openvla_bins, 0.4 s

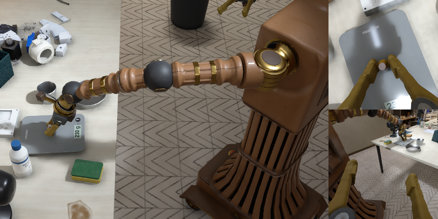R 265 -381 1794, -58 71 -41, -73 -23 64, 100. L -393 65 1597, -51 57 65, 2 -74 67, 20. Camera 1289, 6 -67 -74

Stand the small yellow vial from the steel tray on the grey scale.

128 128 128 128 128 128 255 128 128 128 128 127 129 152
